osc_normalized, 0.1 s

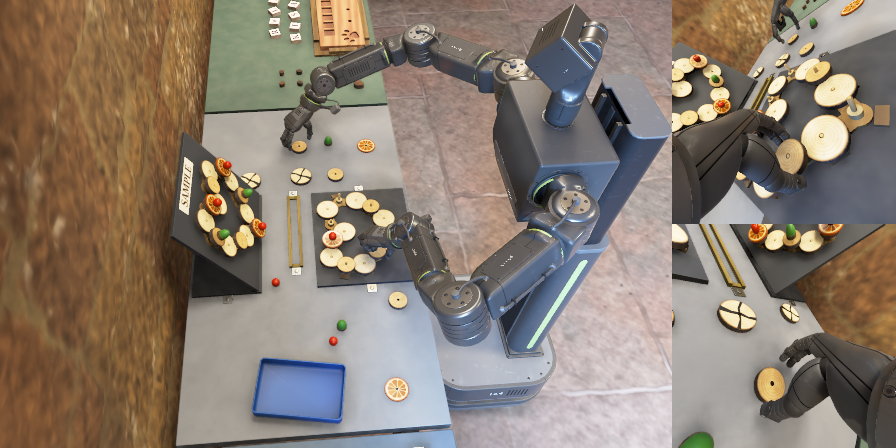R 611 -370 31, 0 0 -100, 86 50 0, 59, tips 13 3 104, 20 74 105, 5 75 105, -8 34 56, -18 32 50. L 423 45 38, 0 0 -100, -77 64 0, 50, tips 13 -7 105, 20 -69 106, 6 -69 106, -8 -36 47, -18 -35 43. Base. Camera 598 868 1259, -5 -60 -80, -100 7 1

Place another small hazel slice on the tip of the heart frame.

[0.000, 0.000, 0.000, 0.000, 0.000, 0.000, -0.45, 0.000, 0.000, 0.000, 0.000, 0.000, 0.000, 0.000, 0.000, 0.000, 0.000, 0.000, 0.000, 0.000, 0.000, 0.000, 0.000, 0.000, 0.000, 0.000, 0.000, 0.000, -0.49, 0.000, 0.000, 0.000, 0.000, 0.000, 0.000, 0.000, 0.000, 0.000, 0.000, -0.006, -0.005, 0.000, 0.008, 0.014, 0.000, 0.000, 0.000]
